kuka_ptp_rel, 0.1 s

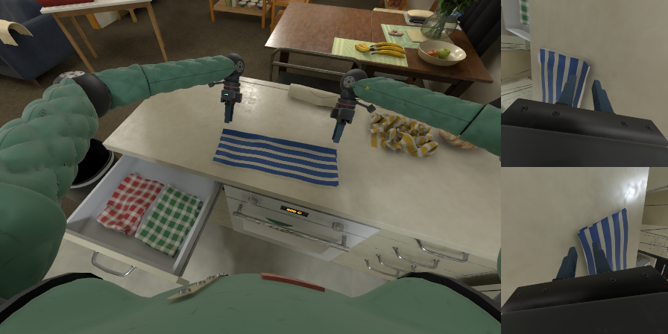R joints 65 54 -79 95 -80 99 -35, 690 -344 972, -50 13 -86, -83 22 51, 30. L joints 76 23 -93 73 98 -104 -53, 804 92 970, -50 14 -86, 83 -21 -52, 30. Torso joints 828. Base. Head 0 55. Camera 132 -2 1579, 57 0 -82, 0 -100 0

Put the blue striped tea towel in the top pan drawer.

R: PTP_REL {A1 0.03, A2 0.07, A3 0.07, A4 0.11, A5 -0.10, A6 -0.10, A7 0.00}
L: PTP_REL {A1 0.01, A2 0.10, A3 0.07, A4 0.15, A5 -0.05, A6 0.11, A7 0.02}
